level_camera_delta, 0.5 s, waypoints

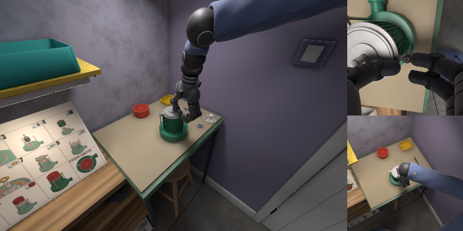R 42 371 495, -9 99 9, 70 13 -71, 12, tips 0 -18 158, 15 17 160, -15 16 160. Base. Head -8 36. Camera 534, 0 59 80, 100 0 0

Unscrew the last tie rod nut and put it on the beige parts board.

R498500507490610510501t500500500i500500500m500500500 B500500500 E500500
